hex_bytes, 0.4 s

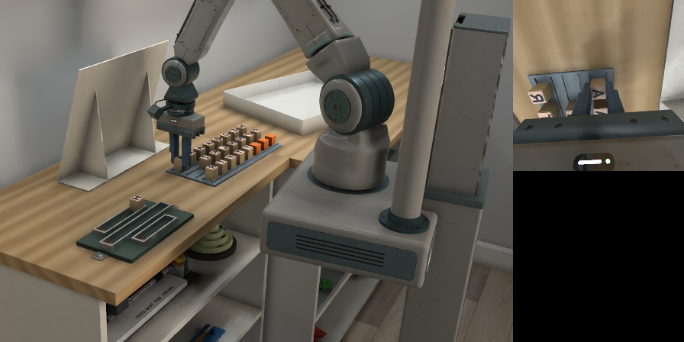R -149 673 1577, 1 100 0, -86 0 52, 21. Base. Camera 1505, 2 40 92, 100 -5 0

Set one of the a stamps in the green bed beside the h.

8FE7C657C8028017F2E23800800800
